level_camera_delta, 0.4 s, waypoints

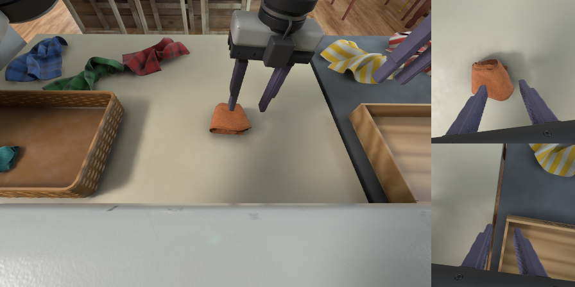R 355 229 290, -7 100 0, 100 7 -1, 39. L 71 287 267, -11 99 -2, 99 11 5, 60. Base. Head 0 60. Camera 1145, 0 87 50, 100 0 0

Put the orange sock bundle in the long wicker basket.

R500500500 L489499500498543497510 B500500500
